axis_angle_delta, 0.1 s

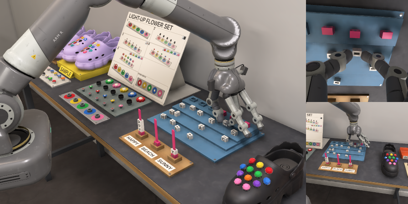R 705 62 49, 1 -3 -100, 40 -92 3, 14, tips 0 -21 176, 30 115 164, 0 17 178, -30 117 164. Base. Camera 277 -920 666, 18 87 -45, 97 -23 -7

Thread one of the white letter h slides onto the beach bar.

position: -3.1 -0.1 2.1; rotation: -0.98 0.19 0.04 0.1; gripper: 0.0; thumb: 0.0 0.2 -0.1; index: 0.0 -0.3 0.3; middle: 0.0 -0.4 -0.1; ring: 0.0 0.0 0.0
base: 0.0 0.0 0.0
